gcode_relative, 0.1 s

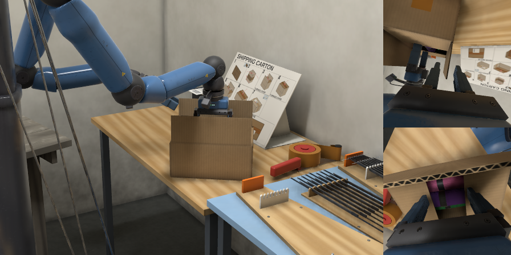R 535 28 132, 0 0 -100, -96 28 0, 94. L 430 178 195, 82 -27 -50, 29 96 -3, 35. Base. Camera 147 -1778 821, 16 93 -34, 98 -17 0

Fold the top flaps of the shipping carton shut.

T1 G91 G1 X0.0 Y0.0 Z0.0 A0.0 B0.0 C0.0 S94.0
T2 G91 G1 X7.5 Y-1.3 Z-4.6 A0.0 B0.0 C0.0 S0.0
